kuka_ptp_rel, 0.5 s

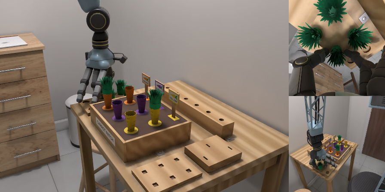R joints -76 76 -21 102 -96 -21 -65, 364 482 46, 0 0 -100, -61 -79 0, 41, tips 0 -34 176, 30 125 157, 0 30 178, -30 124 157. Torso joints 813. Camera 217 -503 472, 28 87 -42, 95 -31 0

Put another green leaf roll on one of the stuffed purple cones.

PTP_REL {A1 0.07, A2 0.19, A3 0.06, A4 -0.18, A5 0.05, A6 0.03, A7 -0.04}
GRIP(25.9)
SET_thumb({thumb_x 0.0, thumb_y 5.3, thumb_z -0.1})
SET_middle({middle_x 0.0, middle_y -5.4, middle_z -0.1})
